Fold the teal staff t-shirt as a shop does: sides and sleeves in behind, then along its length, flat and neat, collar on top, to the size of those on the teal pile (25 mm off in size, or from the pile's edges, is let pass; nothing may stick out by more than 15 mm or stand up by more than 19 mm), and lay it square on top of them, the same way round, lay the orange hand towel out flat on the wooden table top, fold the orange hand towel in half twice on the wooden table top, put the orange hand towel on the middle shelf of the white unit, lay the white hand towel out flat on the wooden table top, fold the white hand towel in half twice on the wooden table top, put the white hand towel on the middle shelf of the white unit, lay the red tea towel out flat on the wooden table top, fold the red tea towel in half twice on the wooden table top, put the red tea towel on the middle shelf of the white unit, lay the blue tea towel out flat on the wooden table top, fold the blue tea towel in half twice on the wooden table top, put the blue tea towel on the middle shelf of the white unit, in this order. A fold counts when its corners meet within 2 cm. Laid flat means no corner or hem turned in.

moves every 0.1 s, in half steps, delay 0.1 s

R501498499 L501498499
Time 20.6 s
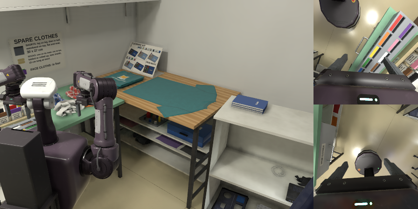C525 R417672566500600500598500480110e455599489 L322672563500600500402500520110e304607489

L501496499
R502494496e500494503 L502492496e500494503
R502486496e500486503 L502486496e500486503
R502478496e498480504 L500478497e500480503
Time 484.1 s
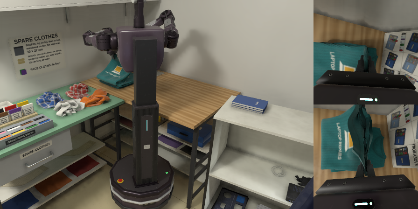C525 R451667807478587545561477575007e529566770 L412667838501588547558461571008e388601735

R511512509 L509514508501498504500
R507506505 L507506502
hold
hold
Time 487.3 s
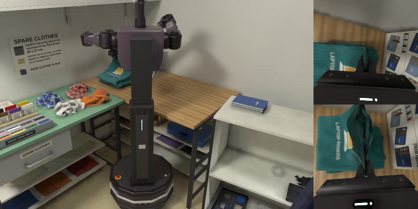C525 R452670809477587544561477576007e531572762 L413670840499588547558462572008e378603741

R458498483499490501500 L449498473499492501500 B502500477
R460500485499492501500e466506498 L449500473499492501500 B501500477
R461498486501492501500 L452498473500492500500 B501500478
R463496485501490501500 L455496473500492500500 B501500480
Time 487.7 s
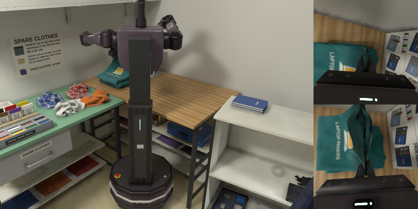C525 R452670809477587544561477576007e531572759 L413670840499588547558462572008e376603743

R465496485500492500500 L456498475500492500500 B501500481
R468498488500494500500 L459498478500492503500 B501500482
R471498488500494500500 L463498479500492503500 B501500483
R474498489499494501500 L467498481500494500500e484492485 B501500484
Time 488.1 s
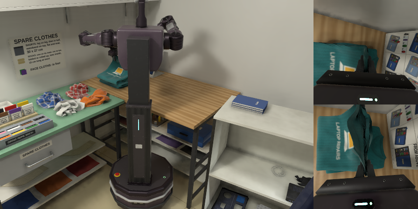C525 R452670809478587544561477576007e531574757 L413670840498588547558463572008e374603744

R478498490499494501500 L471498483500496500500 B501500486
R481498490500496500500 L474496486500496500500 B501500489
R484498491501496501500 L480498486499496501500 B501500491
R486498494 L484498488 B500500492
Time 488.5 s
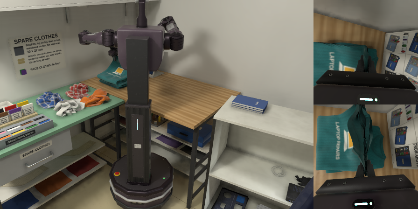C525 R452670809477587544561478576007e531575755 L413670840499588547558463572008e374602745

R492498497500498500500 L489498491500498500500 B500500494
R496498496 L493496493 B500500497
hold
hold
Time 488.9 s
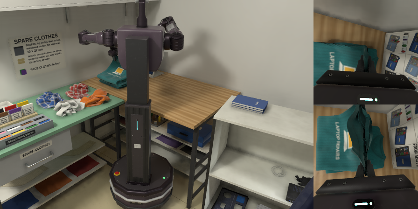C525 R452670809477587544561477576007e531575754 L413670840499588547558462572008e373602745

hold
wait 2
R506502500 L504502502
R508506506 L508506506500500503500
R512512511500500503500 L512512511497500505500
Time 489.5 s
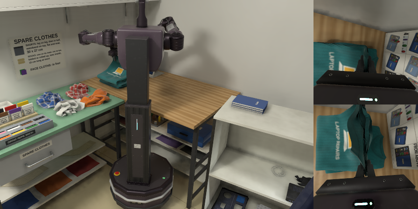C525 R453671810477587544561477576007e531576755 L414672841498589546558463572008e374602746

R516518512498500504500 L513516512497498505500
R519520515 L516518515497498505500
R516518515499500501500 L515518514497500505500
R512518511497500503500 L513516512497500505500
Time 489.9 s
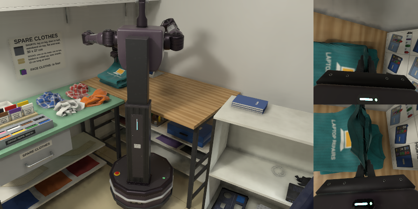C525 R456676813476587543561479576007e533579755 L417676844495590544559467574008e380603751

R512518511498500504500 L512518511497500505500
R513516512 L512518511498500507500
R515518511500500503500 L513518512498500507500
R515518511e507530505 L515518511497500505500
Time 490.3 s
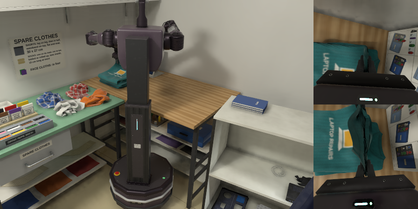C525 R458680816474587542562481576007e535582756 L419680847491590542560471574008e386605756

R512518511500500503500e507532505 L512518508497498505500
R511518509497500503500e503528503 L509518508497498505500
R511518509 L509518508497500505500
R509520508499500501500 L509518508497500505500
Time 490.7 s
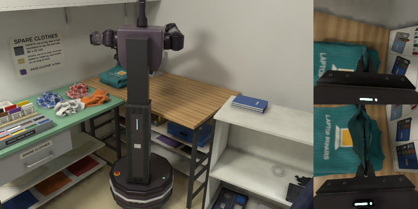C525 R461685819473587541562483577007e537588757 L422685850487591539561476576008e392606759

R511520506 L509518508497500505500
R511518506500500503500 L511518506498500507500
R510518505498500504500 L510518505498500507500
R510520505 L508518506497500505500
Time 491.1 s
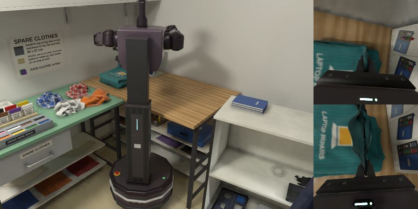C525 R462690821472587540562485577007e537591757 L423690852483591538562480576008e399608762

R508518506499500501500 L508518506498500504500
R505514503 L505514503498500504500
R504508502499500501500 L503508500
R503504497 L503502497
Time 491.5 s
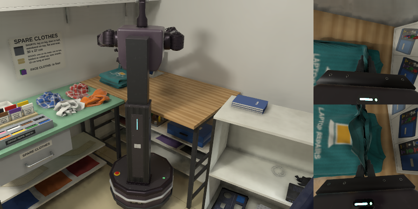C525 R463693823471587539562486577007e537594757 L424693854481591536562482577008e404609764

hold
R503498497
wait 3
R503498497 L503498497
R504498499
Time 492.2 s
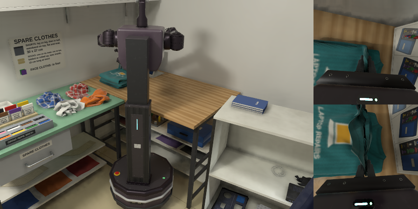C525 R463693823471587539562486577007e537594757 L425694854481591536562482577008e404609764

hold
hold
hold
R503502497 L504500499499500501500
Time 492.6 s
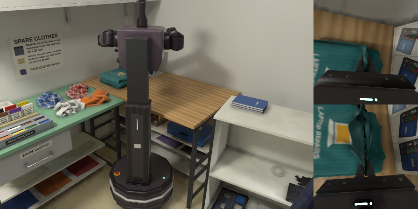C525 R464693823471587539562486577007e537594757 L425694854481591536562482577008e404609764

R506504500 L506504500
R510508502499500501500 L508508501498500504500
R511512503497500503500 L510512502
R511514503497502503500 L513512502497500503500
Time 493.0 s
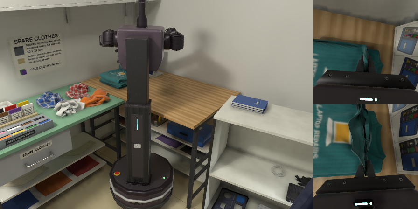C525 R465696824470588538562488577007e537596757 L426696855480591535562484577008e409610765

R513512502497502503500 L513512502
R511512501497500503500 L513512502497502503500
R511512503 L510512502
R510510502499500501500 L510510502
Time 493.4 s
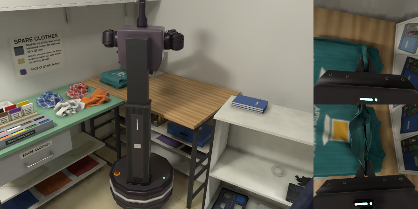C525 R467699825469588536563490577007e538599757 L428699857478592533563487577009e417611767

R510508502499500501533 L508508501500500500531
R515502511 L515502508
R523498520503500497540 L524498518503500497540
R527494524507502493540 L527494521506500495540
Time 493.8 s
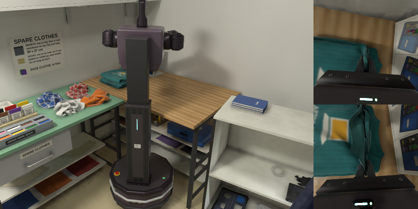C525 R469700827469588537563490577014e538600757 L431699859479592533563487577017e427612768

R523492523509502492540 L520492517507500496540
R513490512507500493532 L512490508507500496529
R507492505504498496514 L508490501504500496511e511504498
R508494506506500498500 L507492502504500496500e518504500
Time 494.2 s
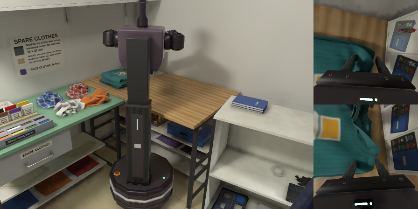C525 R473698832473587541562483576061e538599757 L435698864482591537562481576061e432612768

R512496511506500498490 L511496501504500496490e526502499
R516498512506500495500 L517494507507502496500e521502497
R518498514506500495490 L517494507507500496490
R515498511507500493500e496516498 L514498504506500495490
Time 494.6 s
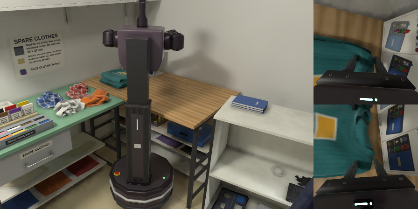C525 R476698835477586545561477575041e538599757 L438699868485590541561476575041e436612767

R515500511509500495487e497520500 L513498502507500493490
R513502512509500495500e497518497 L512498505509500495490
R516500512507500493492e493516498 L514498506509500495490
R512500508506500495500e495516497 L511498501506500495490e490512498
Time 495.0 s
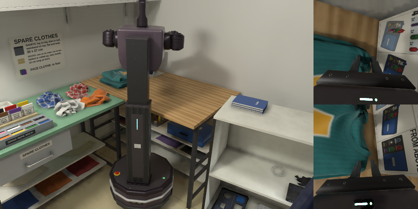C525 R479699838481584550560470574020e538601756 L441699871489588546560469574021e436613767

R510498505504500496500e496514498 L507496496504500496500e487510498
L502496493504500499497e496506498
R504498499 Le500502500
L502492490
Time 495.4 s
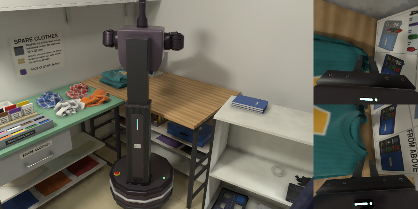C525 R480699839482584552560468574020e539602756 L441699872490588547560467573018e434614767

hold
hold
hold
hold
R502492496503502500500 L502488490500500500503e484504500
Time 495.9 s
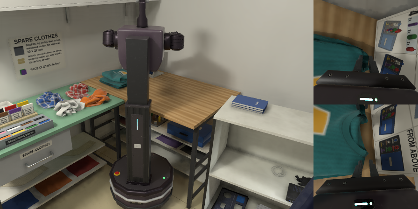C525 R480699839482584552560468574020e539602756 L441699872490588547560467573018e434614767

R502486496503502500503 L501482489501502501504e467508499
R500480494504500502500 L498476489504502502500e459504499
R495474491504500502504 L498474486504502502506
R495472488503502503500 L498472486
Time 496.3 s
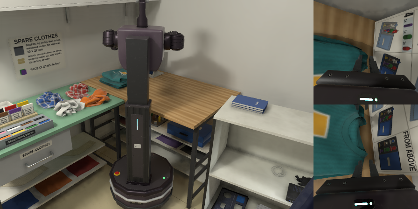C525 R479694838481582554561466572024e541600757 L441695871489586549561467572024e423616766

R495472488501502501506 L497472487503500500500
R491472484497502503500 L495468486500502500500
R486470478494502505500 L489468478493502501503
R480468472493500504500 L482466473490502501500
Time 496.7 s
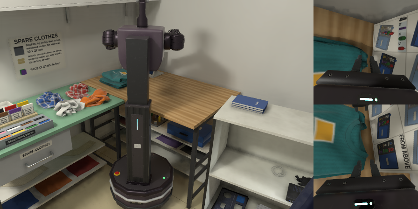C525 R476688835480583552562470572026e543596757 L439688868489588547562469572027e416614766

R478468469490500504503 L477468465491502502500
R472468463491500505500 L471468459493500501500
R470472460491500505500 L467470457492500499503
R470478460491500505500e487490501 L467476457490502501500
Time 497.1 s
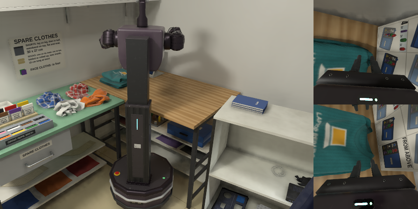C525 R469682827477586546563477574029e544593757 L432682860489590542563473573030e406613764

R468482461491500505504e484490500 L468482458491502502500
R471484461491500505500 L470486460489500502500
R470486460491500508500 L470488460489500502505
R468488458491500508500 L470488457490502501500
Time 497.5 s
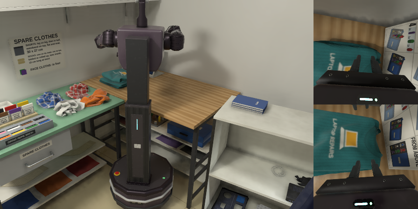C525 R463679820474587542564484575033e543591757 L425679853488593536564479574035e399612761

R469492456491500508504 L467490454490502501500
R463492452491500508500 L464490454489500502500
R463492452491500508500 L463490452489500502504
R463492452491500508500e484502500 L463492452490500501500e471480488
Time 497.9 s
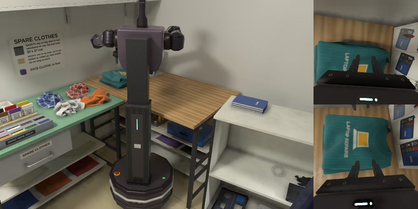C525 R454678809468588535565494576037e542592757 L416678842488595528565487575039e391611758

R463494452493500507503 L463494452490500501500e468470488
R470496460494500505500 L470494460491502502500e475472490
R479498470496500504500 L478496469493502501500e488484495
R491498484497500503500 L490498482e499492501
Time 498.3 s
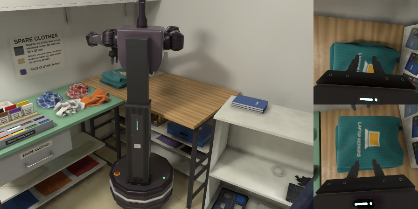C525 R448677802465588531565499576040e540592757 L410677834487597523565491575039e384606754

L499500493e503496503
hold
hold
R495504491500500500497 L496504490499500501497
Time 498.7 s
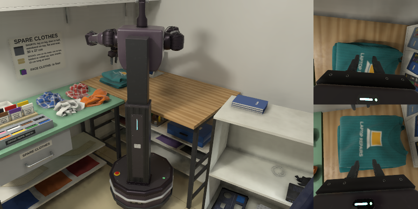C525 R448677802465588531565500576040e540592757 L410677834487597522565491575039e384605754

R487512485500500500490 L488512484497500500491e499496501
R480522480 L481522479494500500500e496494498
R477526477499500499484 L479526476493500501484e497492500
R479528476 L480530475492500499500e499496499
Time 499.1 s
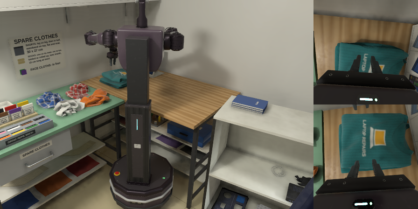C525 R443682798465589530565500576024e536595757 L406682830487597518565495575023e382604753

R481528479499500499493 L483528478492500499494e503494503
R484526482499500499500 L486528481493500501500
R490526485499500499500 L488526484493500501500
R492524485499500499500 L492526485
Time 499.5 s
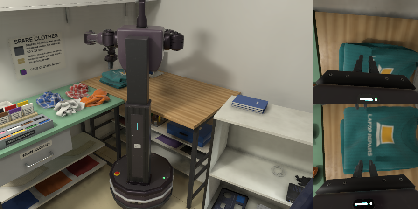C525 R439689794467590529565500576017e531599756 L402690826487598512565500576017e382604753

R494524490 L495524488
R495524491 L495522491
R498524491 L495522491
R499520493 L498520491
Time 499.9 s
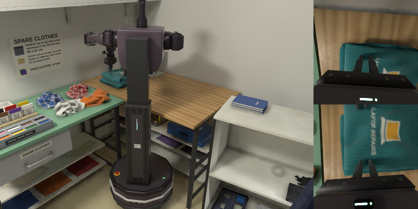C525 R438694793467590529565500576017e528603755 L401695825487598512565500576017e381606752

R499520493 L498518491
R498518491 L498518491500500500497
R496516490 L495516491
R495512491500500500497 L494512490
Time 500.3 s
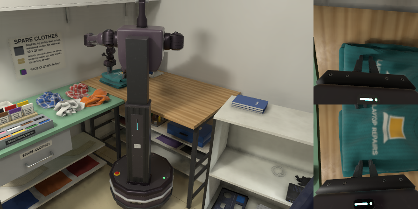C525 R437699792467590528565500576017e527606755 L400699824487598512565500576017e381607751

R495510491 L495510488500500500496
R495506488e489504497 L495508488500500500508
R494504487e485500498 L494504487500500500503
R492500488 L492500485
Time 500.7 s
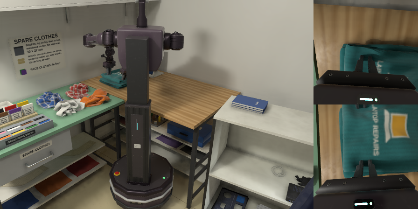C525 R435700790467590529565500576014e525606754 L398701822487598512565500576013e379608750

R492498488 L491500487
R492498485 L491500487
R492500485 L492498485
R494500487 L494498487
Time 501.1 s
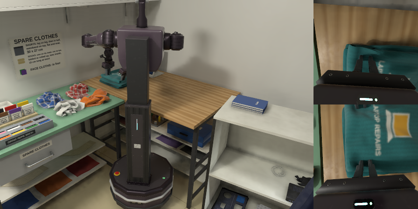C525 R433701788467590529565500576014e524607754 L396701820487598512565499576016e377608748

R496498490 L494500490
hold
R500498497
hold
hold
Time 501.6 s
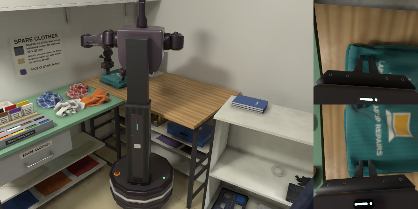C525 R433701787467590528565500576014e523607754 L395701819487598512565500576016e376608747

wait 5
L500498494
R500500494 L498498491
L494498490
R499498496 L492498488
R499498496 L495498488
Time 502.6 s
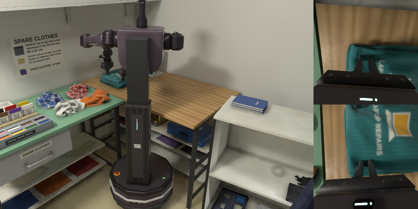C525 R432701786467590528565500576014e523607753 L394701818487598512565500576016e375607745

L496498490
hold
hold
hold
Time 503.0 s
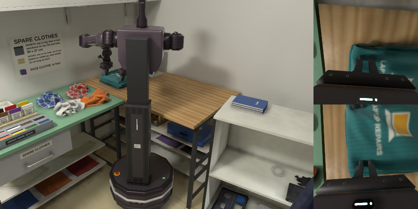C525 R432701786467590528565500576014e523607753 L393701816487598512565500576016e374607745

hold
R502496496 L500496497
R502492496 L500492497
R501486499 L502486496
R501482499 L503482497
R501478499 L501478499
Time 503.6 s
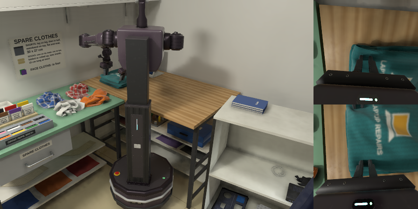C525 R432698786467590528565500576014e523606754 L393699816487598512565500576016e373606744

R501476499 L501476499
R503476497 L503474497
R502474496 L503474495
R498470494 L502470493
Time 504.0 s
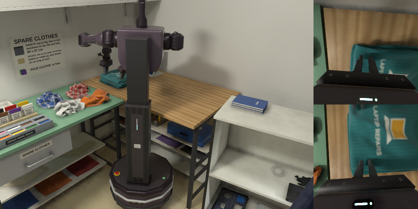C525 R432693786467590528565500576014e524604754 L393694816487598512565500576016e373605744

R492468491e489482499 L501466489
R488464487e486480499 L502462485
R485462484e486482499 L503464482e492482494
R487468485 L503470482e493482495
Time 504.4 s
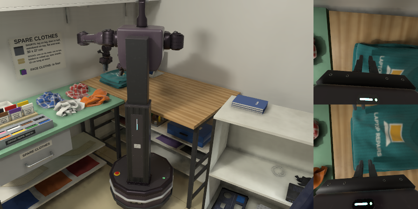C525 R430687784467590528565500576014e523599755 L393687814487598512565499576016e370601741

R489476488 L502474487e499484501
L503486492
R500496497 L502494496
R503498497
